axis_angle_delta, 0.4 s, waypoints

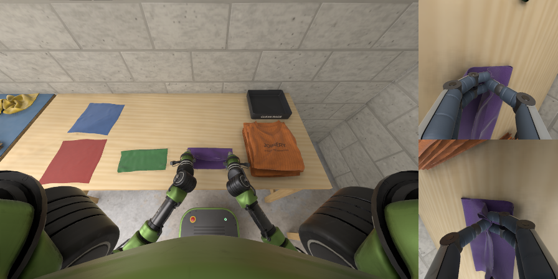R 423 -112 31, 53 3 -85, -85 -1 -53, 0, tips 0 -5 141, 12 7 144, -12 7 144. L 438 112 31, 53 3 -85, 85 6 53, 0, tips 0 4 141, 12 -5 144, -12 -6 144. Base. Head 0 58. Camera 100 0 772, 53 0 -85, 0 -100 0

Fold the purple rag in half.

right position: -0.6 0.0 0.1; rotation: 0.00 1.00 0.00 3.2; thumb: 0.0 -0.7 0.3; index: 0.0 0.5 0.2; middle: 0.0 0.4 0.2
left position: -0.6 -0.1 0.2; rotation: -0.01 1.00 0.01 3.2; gripper: 1.5; thumb: 0.0 1.4 0.5; index: 0.0 -1.1 0.2; middle: 0.0 -1.0 0.3
base: 0.0 0.0 0.0
